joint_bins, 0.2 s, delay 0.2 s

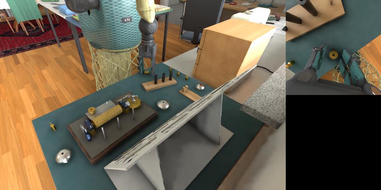R joints 143 -12 28 137 -55 -10 130, 440 0 26, 0 -1 -100, -71 -70 1, 48. Torso joints 575. Base. Camera 1069 -358 470, -67 35 -65, 47 88 -1

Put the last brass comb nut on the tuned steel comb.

128 128 128 128 128 129 128 110 128 128 128 128
